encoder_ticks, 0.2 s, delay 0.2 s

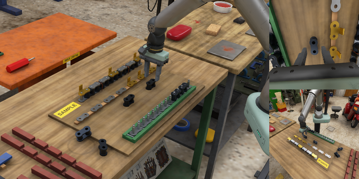R joints 8 37 -25 105 21 43 -96, 494 -226 66, 0 0 -100, 79 -61 0, 42. Torso joints 543. Camera 727 1237 887, -10 -85 -52, -99 7 8
2135,2463,1769,3244,2289,2539,953,42,543

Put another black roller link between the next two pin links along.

2142,2478,1778,3246,2296,2521,949,42,543
